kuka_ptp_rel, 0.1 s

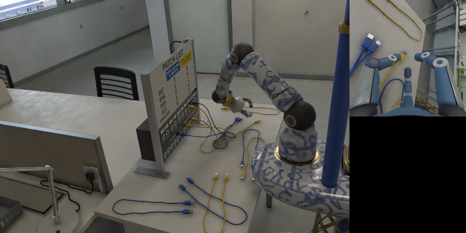R joints 30 51 -5 99 114 -54 22, 350 -436 89, -42 -66 -62, -90 22 38, 35, tips 0 -25 147, 22 13 147, -22 13 146. Torso joints 563. Base. Camera -5 1121 938, 41 -78 -47, -91 -40 -12

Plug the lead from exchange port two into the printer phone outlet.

PTP_REL {A1 0.60, A2 1.67, A3 0.00, A4 -1.45, A5 0.47, A6 0.02, A7 0.09}
GRIP(34.5)
